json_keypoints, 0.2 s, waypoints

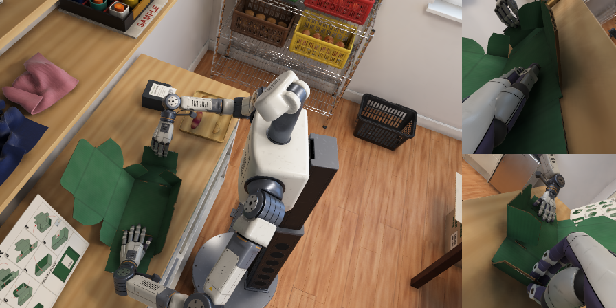R 432 -207 908, 2 30 -95, 6 95 30, 0, tips 15 38 123, 20 52 125, 4 53 125, -13 51 122, -28 51 109. L 456 210 806, 3 -32 -95, -4 95 -32, 30, tips 56 -104 75, 27 -143 97, 4 -154 101, -18 -144 97, -40 -123 85. Base. Camera 275 860 2366, -7 -61 -79, -98 -9 15
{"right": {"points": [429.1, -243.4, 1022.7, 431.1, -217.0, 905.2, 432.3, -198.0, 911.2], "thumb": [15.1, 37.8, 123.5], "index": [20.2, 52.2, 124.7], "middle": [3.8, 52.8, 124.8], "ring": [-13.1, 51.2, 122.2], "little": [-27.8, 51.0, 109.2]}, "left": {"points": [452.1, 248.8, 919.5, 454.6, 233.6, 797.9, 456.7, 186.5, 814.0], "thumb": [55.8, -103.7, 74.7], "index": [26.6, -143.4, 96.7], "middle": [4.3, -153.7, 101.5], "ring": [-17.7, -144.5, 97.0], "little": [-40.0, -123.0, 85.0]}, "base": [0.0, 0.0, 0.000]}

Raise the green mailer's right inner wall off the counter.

{"right": {"points": [434.5, -203.8, 1049.3, 434.8, -196.0, 929.1, 436.1, -176.3, 932.1], "thumb": [16.9, 51.8, 118.4], "index": [19.9, 47.0, 122.2], "middle": [3.9, 49.1, 123.2], "ring": [-12.1, 47.2, 120.4], "little": [-27.7, 50.9, 109.2]}, "left": {"points": [450.9, 241.9, 906.6, 451.2, 229.4, 786.0, 452.5, 195.7, 794.5], "thumb": [55.9, -103.6, 74.0], "index": [26.7, -138.4, 102.8], "middle": [7.2, -129.4, 121.4], "ring": [-17.7, -142.1, 99.3], "little": [-39.9, -123.0, 85.1]}, "base": [0.0, 0.1, 0.000]}
